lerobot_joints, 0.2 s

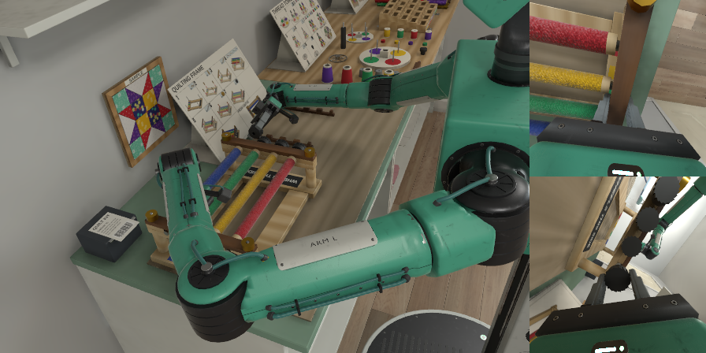R joints 48 36 -38 50 -43 90 -45, 697 -286 938, 0 100 -6, -64 5 77, 42. L joints 84 36 -90 89 85 -86 -131, 646 185 940, 0 0 -100, 8 100 0, 28. Torso joints 653. Base. Camera 159 780 1677, 35 -71 -61, -92 -37 -10
{"right_j1.pos": 47.8, "right_j2.pos": 36.2, "right_j3.pos": -38.1, "right_j4.pos": 49.6, "right_j5.pos": -43.1, "right_j6.pos": 89.8, "right_j7.pos": -45.5, "right_grip.pos": 39, "left_j1.pos": 83.9, "left_j2.pos": 35.9, "left_j3.pos": -90.0, "left_j4.pos": 88.8, "left_j5.pos": 85.1, "left_j6.pos": -86.4, "left_j7.pos": -131.3, "left_grip.pos": 25, "t1.pos": 652.5, "forward.pos": 0.0, "left.pos": 0.0, "turn_left.pos": 0.0}

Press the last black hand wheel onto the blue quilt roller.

{"right_j1.pos": 47.8, "right_j2.pos": 36.1, "right_j3.pos": -38.1, "right_j4.pos": 49.5, "right_j5.pos": -43.1, "right_j6.pos": 89.8, "right_j7.pos": -45.5, "right_grip.pos": 30, "left_j1.pos": 83.9, "left_j2.pos": 35.8, "left_j3.pos": -90.0, "left_j4.pos": 88.8, "left_j5.pos": 85.2, "left_j6.pos": -86.4, "left_j7.pos": -131.3, "left_grip.pos": 0, "t1.pos": 652.5, "forward.pos": 0.1, "left.pos": 0.2, "turn_left.pos": 0.0}
